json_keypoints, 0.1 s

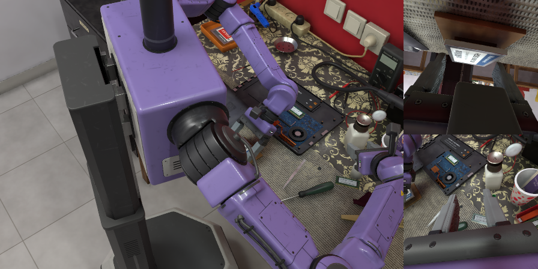R 511 -171 178, 20 79 -57, 97 -24 0, 41. L 259 31 40, -71 -19 -67, 26 -97 0, 82. Base. Camera -107 -685 1096, 21 59 -78, 94 -34 -1
{"right": {"points": [486.8, -266.1, 246.5, 480.7, -163.3, 177.5, 540.4, -178.1, 177.7]}, "left": {"points": [344.6, 53.5, 120.4, 272.0, -18.7, 39.8, 245.9, 79.7, 39.5]}, "base": [0.0, 0.0, 0.000]}

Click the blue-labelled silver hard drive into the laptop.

{"right": {"points": [486.6, -265.8, 246.2, 480.5, -163.1, 177.3, 540.2, -177.8, 177.4]}, "left": {"points": [344.8, 53.8, 120.2, 269.3, -7.6, 39.6, 248.8, 68.7, 39.4]}, "base": [0.1, 0.0, 0.000]}
